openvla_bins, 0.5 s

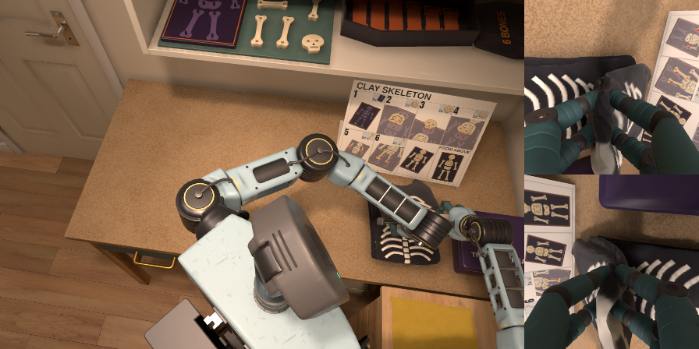R 512 123 1079, 2 -3 100, -4 100 3, 0, tips 18 -6 131, 19 10 132, -19 4 127, -19 -15 128. L 382 118 1083, 2 -2 100, 4 -100 -2, 1, tips 20 2 130, 19 -16 131, -19 -21 129, -19 -2 129. Base. Camera 1164, 0 -47 -88

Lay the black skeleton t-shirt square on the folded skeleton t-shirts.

127 132 130 127 128 128 0 128 128 128 128 128 128 128 128 128 128 128 128 127 133 129 126 129 129 0 128 128 128 128 128 128 128 128 128 128 128 128 128 128 128
